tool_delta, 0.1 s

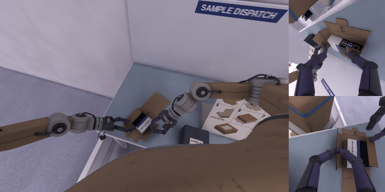R 52 597 167, -54 80 -27, -73 -28 63, 0, tips 0 -6 145, 0 6 145. L -75 577 193, 83 53 15, -47 54 69, 57, tips 0 36 146, 0 -37 147. Base. Head -18 57. Camera 643, 0 84 54, 100 0 0

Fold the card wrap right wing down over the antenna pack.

R502507497507500504501t500521488i500470480 L504503502500501499515t500516501i500500500 B500500500 E501500
